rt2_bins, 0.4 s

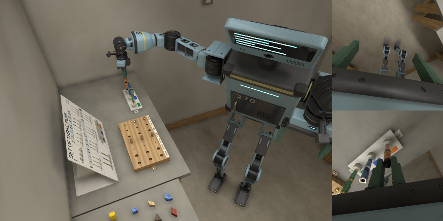R 171 -794 154, 0 0 -100, -88 -48 0, 15. L 484 193 412, 0 0 -100, 0 -100 0, 110. Base. Camera 1069 91 988, -61 -40 -68, -53 85 -2

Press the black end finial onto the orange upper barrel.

0 128 128 128 128 128 136 195 128 128 128 128 128 128 0 128 128 128
